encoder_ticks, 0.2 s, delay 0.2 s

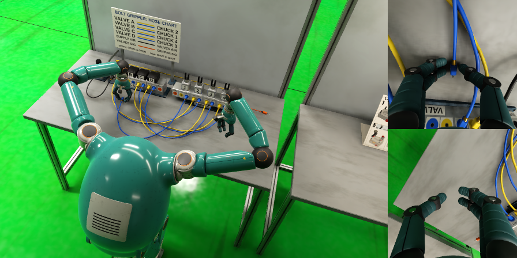R joints 134 107 -70 119 121 -109 3, 377 -345 161, -1 1 -100, 71 70 0, 22, tips 0 -20 146, 12 20 147, -12 19 147. L joints 132 79 -97 94 103 -87 -38, 557 304 20, -1 8 -100, -20 98 8, 22, tips 0 21 146, 12 -19 147, -12 -19 147. Torso joints 322. Base. Camera -711 -412 1293, 67 14 -73, 29 -95 8
3573,3267,1256,3399,3422,807,2084,22,0,-20,146,12,20,147,-12,19,147,3548,2946,946,3117,3225,1062,1620,22,0,21,146,12,-19,147,-12,-19,147,322,0,0,2048

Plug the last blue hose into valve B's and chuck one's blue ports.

3572,3267,1256,3399,3421,807,2084,22,0,-21,145,12,20,147,-12,19,147,3553,2998,935,3166,3229,1136,1617,22,0,20,146,12,-19,147,-12,-19,147,323,0,0,2048
